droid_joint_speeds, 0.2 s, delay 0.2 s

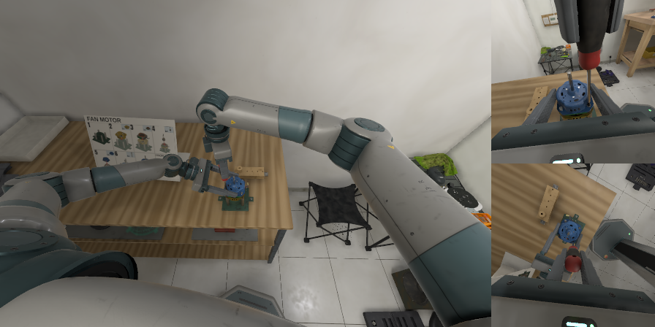R joints 77 -10 -86 84 -104 95 152, 493 209 1111, 0 0 -100, -85 -53 0, 31. L joints 31 58 -63 99 125 -33 96, 531 188 973, 23 -85 -47, -97 -26 0, 83. Torso joints 923. Base. Head 16 51. Camera 129 25 1643, 61 18 -78, 28 -96 0

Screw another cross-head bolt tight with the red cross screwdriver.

[0.07, -0.01, -0.02, 0.01, 0.07, -0.01, -0.45, 1.00, 0.00, 0.00, 0.00, 0.01, 0.00, 0.00, 0.00, 0.43, 0.000, 0.000, 0.000, 0.00, 0.00, 0.00]
